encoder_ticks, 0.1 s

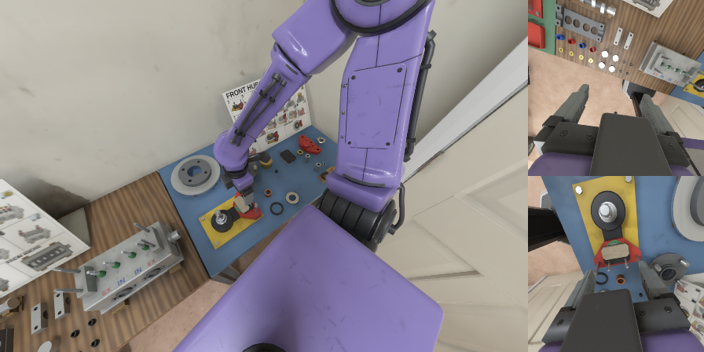R joints 160 16 14 138 -29 -37 -29, 350 -200 145, 0 0 -100, 99 -16 0, 79. L joints 167 -7 -37 99 40 -89 -13, 420 429 379, 0 0 -100, 0 -100 0, 94. Torso joints 755. Base. Head -46 56. Camera 99 -51 659, 39 -40 -83, -72 -70 0
3873,2230,2202,3614,1718,1628,1716,79,3948,1966,1631,3178,2504,1035,1904,94,755,0,0,2048,1527,2688

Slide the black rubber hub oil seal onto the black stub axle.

3873,2230,2202,3613,1718,1628,1716,79,3948,1966,1631,3178,2505,1035,1904,94,755,0,0,2046,1528,2687
